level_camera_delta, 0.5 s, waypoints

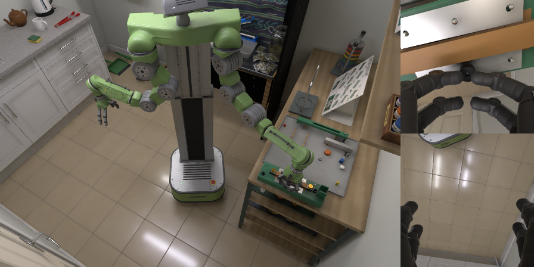R -609 1198 1106, 0 100 0, -29 0 -96, 126, tips 18 -74 147, 18 74 147, -18 74 147, -18 -74 147. L 412 1268 634, -7 99 -8, 71 -1 -70, 8, tips 18 12 130, 18 -13 130, -18 -12 130, -18 12 130. Base. Camera 1341, -3 79 62, 100 4 0

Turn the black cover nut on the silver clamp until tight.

R502499499500500500500r500500500 L498498502500515502512t500507505i500496504m500500500r500500500 B500500500
